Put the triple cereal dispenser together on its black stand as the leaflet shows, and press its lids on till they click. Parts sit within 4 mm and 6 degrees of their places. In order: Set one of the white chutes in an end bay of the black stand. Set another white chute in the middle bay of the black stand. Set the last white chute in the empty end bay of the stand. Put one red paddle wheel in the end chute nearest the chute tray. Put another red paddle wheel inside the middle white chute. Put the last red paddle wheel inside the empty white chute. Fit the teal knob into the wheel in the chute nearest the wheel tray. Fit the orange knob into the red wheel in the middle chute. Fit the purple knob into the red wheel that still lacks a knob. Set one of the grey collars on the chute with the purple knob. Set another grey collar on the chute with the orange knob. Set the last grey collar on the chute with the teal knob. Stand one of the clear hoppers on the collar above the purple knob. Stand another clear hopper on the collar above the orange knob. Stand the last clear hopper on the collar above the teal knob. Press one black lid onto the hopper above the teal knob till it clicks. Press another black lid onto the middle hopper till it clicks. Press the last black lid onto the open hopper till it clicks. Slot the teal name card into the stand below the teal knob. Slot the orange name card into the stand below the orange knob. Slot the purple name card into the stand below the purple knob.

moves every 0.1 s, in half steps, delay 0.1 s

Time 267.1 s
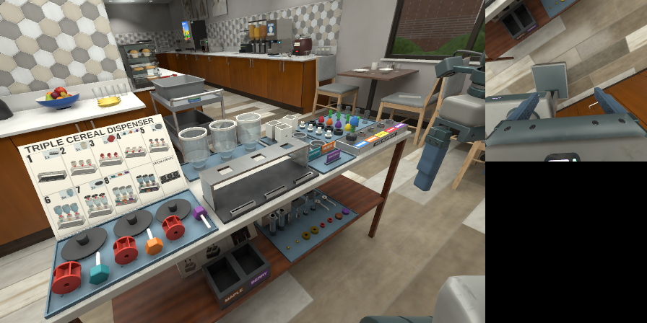C530 R580554319500600500599500513110e536460252

hold
B500500496
B499500486
B498500470
B497500454
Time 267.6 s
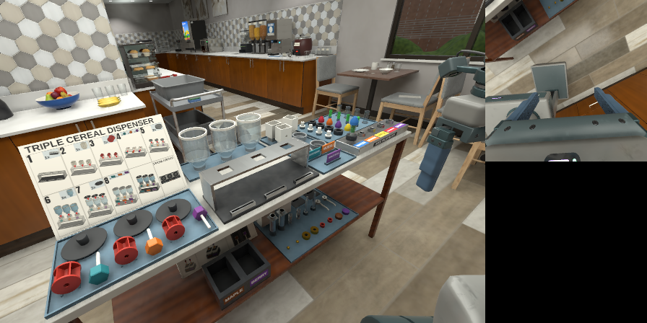C530 R581554318500600500599500512110e536460252

R502500498 B496500441
B495500431
B495500424
B495500420
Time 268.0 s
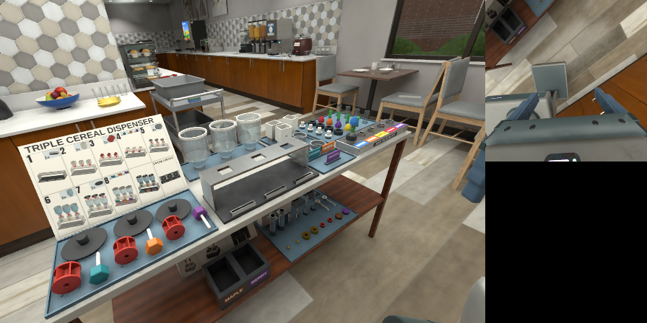C530 R593554307500600500600500495110e538460250

B495500419
B495500421
B495500427
B495500436
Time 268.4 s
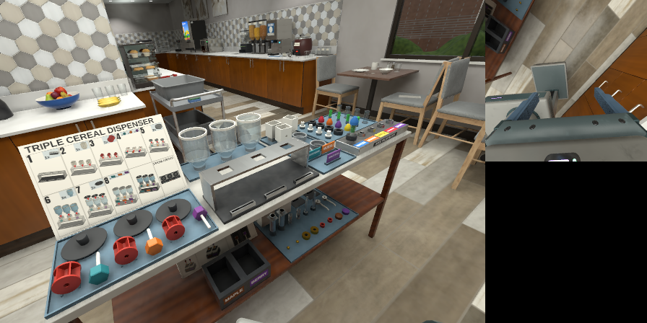C530 R605554290500600500596500473110e539460247

B496500448
B497500461
B499500476
B501500490
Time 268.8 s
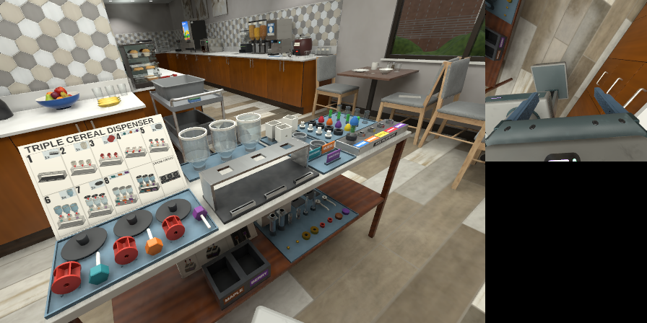C530 R611554278500600500592500460110e539460244

R499500503 B509500498
B522500498
B537500495
B550500491
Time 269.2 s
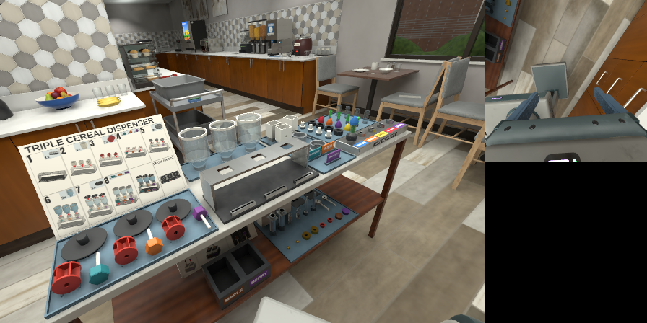C530 R614554282500600500591500458110e541460247

B559500489
B565499488
B566499487
B565499488
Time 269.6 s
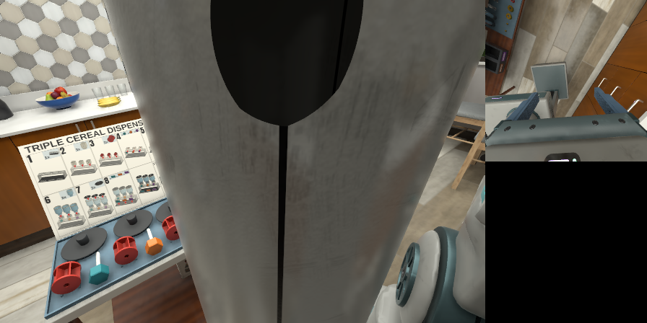C530 R625554301500600500590500456110e550460267

B559500490
B551500491
B538500492
B525500494
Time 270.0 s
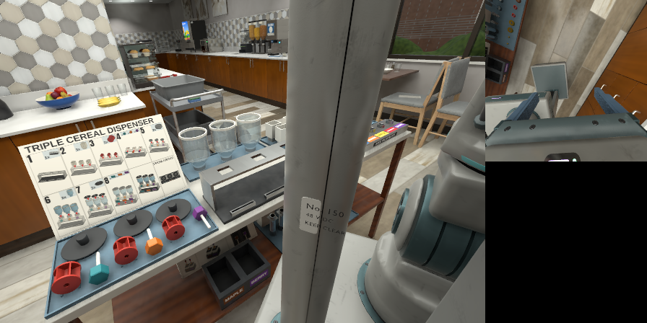C530 R637554320500600500588500453110e561460289

hold
B503500506
B502500515
B506500527
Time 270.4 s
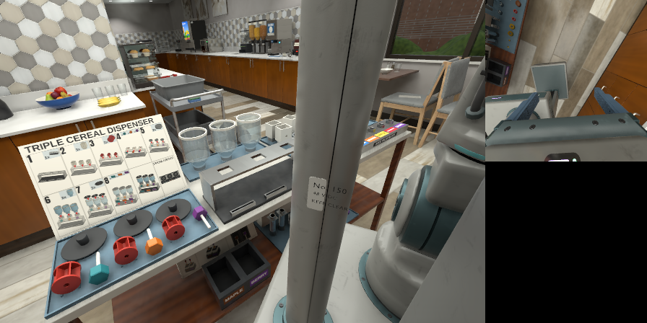C530 R639554323500600500588500453110e565460294

B509500538
B511500548
B513501557
R499500503 B515501565
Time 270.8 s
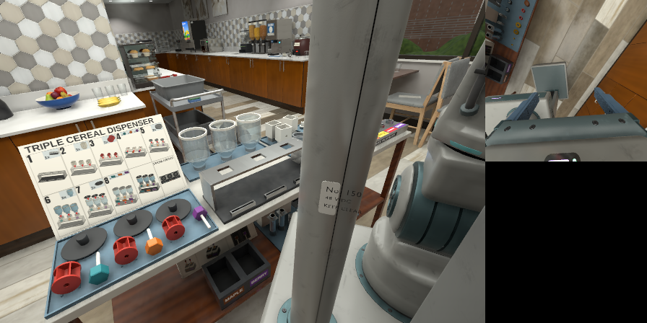C530 R637554333500600500592500461110e565460298

R499500503 B517501571
B518501576
B519502582
B520502586
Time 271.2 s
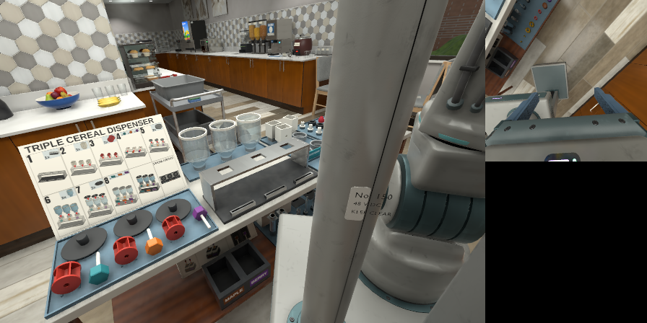C530 R628554356500600500598500482110e566460305

B521502588
B521502587
B521502587
B520502585
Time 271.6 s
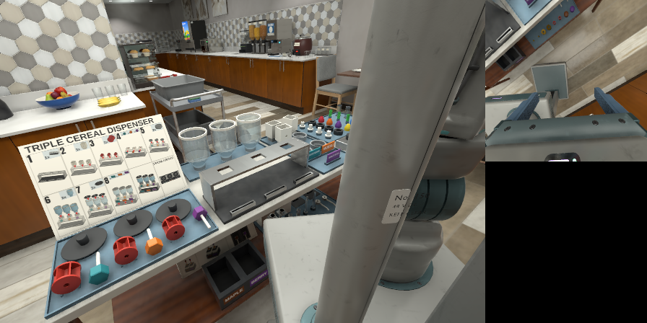C530 R615554377500600500600500504110e565460314

B519502581
B518502576
B517501570
B515501562
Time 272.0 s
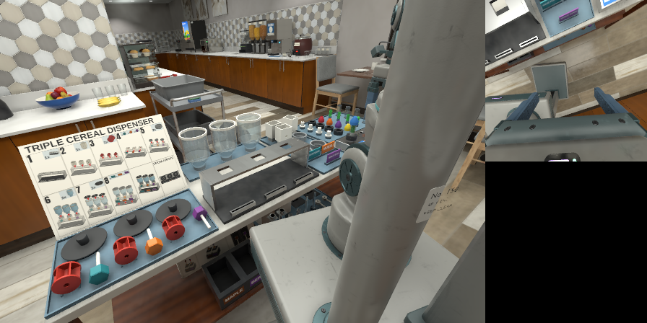C530 R594554396500600500596500529110e563460323

B513501554
B511501546
B508501537
B506501526
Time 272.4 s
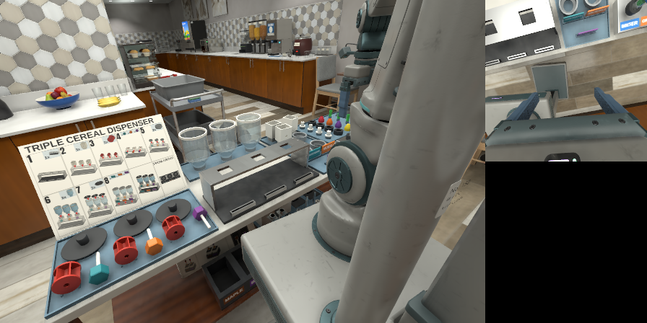C530 R580554405500600500590500543110e559460328

R503500499 B503501515
hold
hold
hold
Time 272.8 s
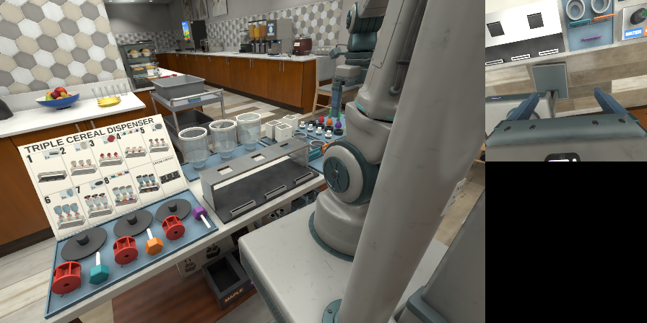C530 R577554407500600500589500546110e558460330

hold
B500500500
R501498503
R501496512501500498500
R501490527502500496500
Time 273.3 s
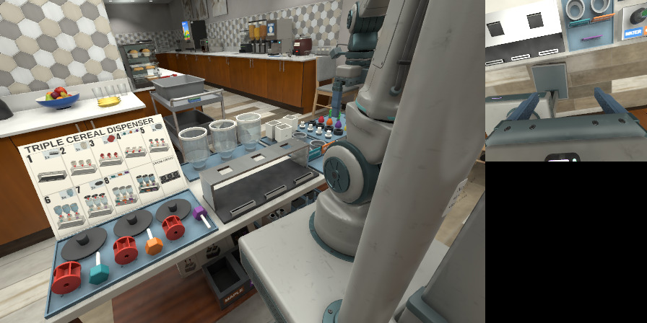C530 R577554407500600500589500546110e558460330

R500484544502500495500
R499478561502502495500
R496476577503502493500
R492474593505500494500
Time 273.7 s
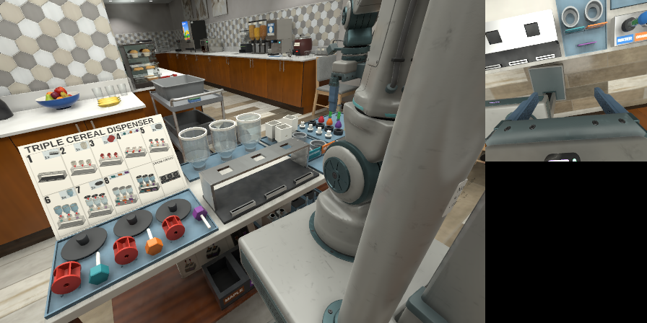C530 R577551415503600501589497546110e556459336

R485474607506498492500
R480476618506498492500
R472484628508498492500e476520599
R462490634507498494500e480526603
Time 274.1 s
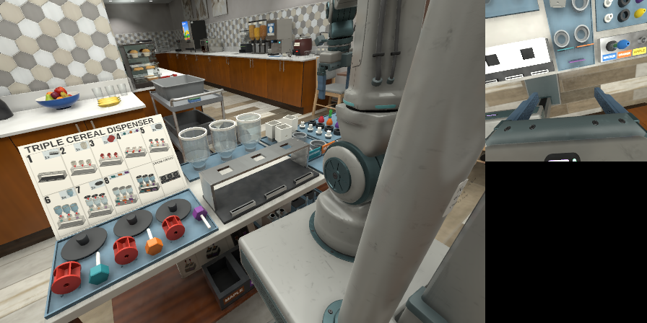C530 R575546436509600504588490546110e551461352

R456498638508496497500e481534606
R446506640507494499500e480544609
R437518636507494503500e482552608
R434526633508494506500e484558605
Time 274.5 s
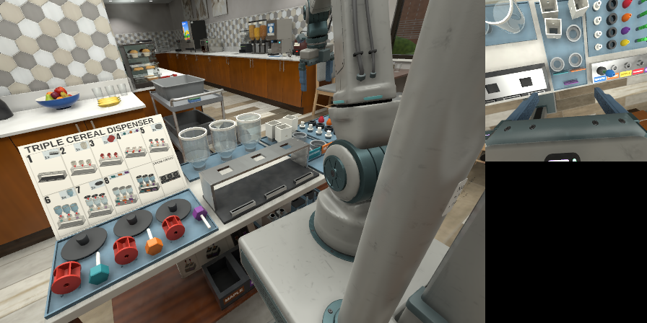C530 R566545463511599509587486548110e546468374

R431534625508494508500e488564600
R431540616507494510500e491570594
R431546605506494511500e497572586
R437548592506494511500
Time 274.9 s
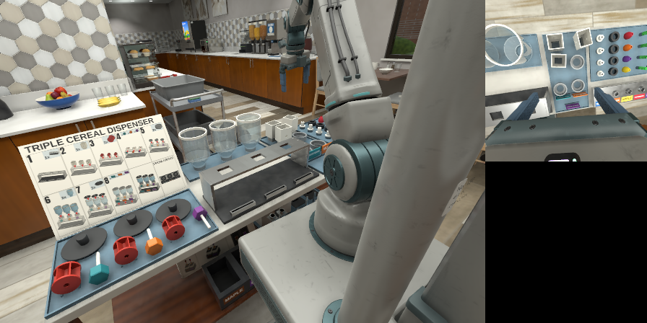C530 R553551489506599513585488551110e544481395

R442546581505496513500
R449544569505498513500
R456542559505498513500
R464538547503498512500
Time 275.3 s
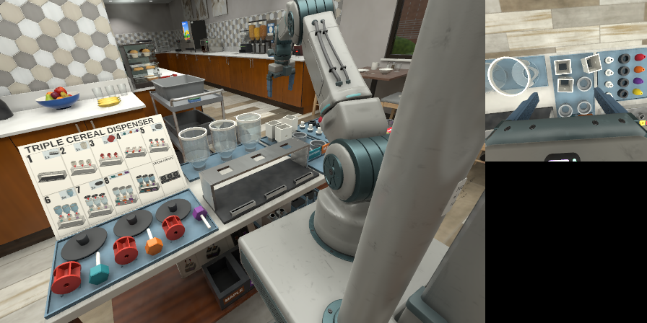C530 R541560506498599515585494553110e543496410

R470530537503500512500
R479524528502500510500
R485516519
R492510512501500503500
